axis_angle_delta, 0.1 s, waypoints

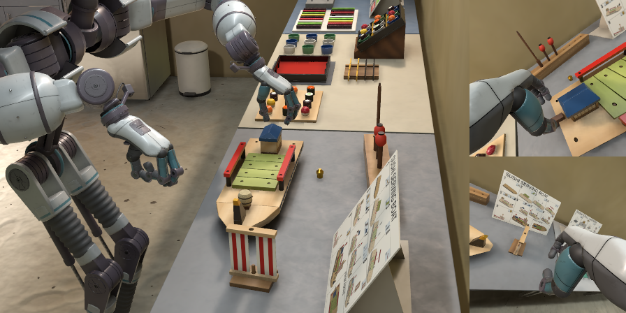R 528 -465 283, 1 0 -100, 98 -21 1, 16, tips 24 32 133, 26 84 135, 9 54 93. L 590 268 143, 0 -4 -100, -100 -5 1, 50, tips 21 -23 153, 33 -94 154, 9 -94 154. Base. Camera 1179 -1624 1000, -33 83 -45, 94 34 -6

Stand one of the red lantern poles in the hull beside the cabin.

right position: 0.1 0.0 0.0; rotation: 0.62 0.00 0.78 0.4; gripper: 1.7; thumb: 0.0 0.0 0.0; index: 0.0 0.0 0.0; middle: 0.0 0.0 -0.1
left position: 3.2 -0.5 6.3; rotation: 0.09 -0.08 -0.99 4.9; gripper: 5.8; thumb: 0.0 0.4 0.0; index: 0.0 -0.4 0.0; middle: 0.0 -0.4 0.0
base: 0.0 0.0 0.0
